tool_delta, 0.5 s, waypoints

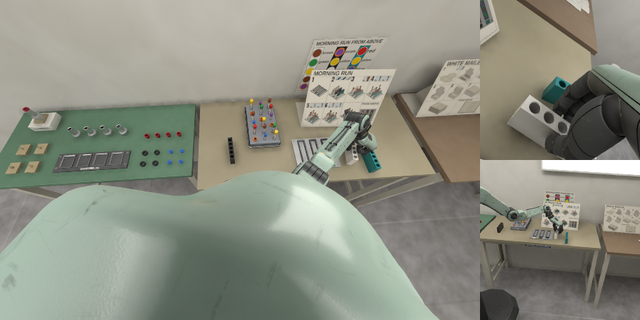R 579 785 441, 0 100 0, 99 0 -12, 18, tips 20 36 148, 31 74 150, 8 74 150, -14 48 73. Base. Camera 853, 0 90 43, 100 0 0

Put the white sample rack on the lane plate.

R496418468500500499485t503530489i498486495m499484493r500502495 B500500500
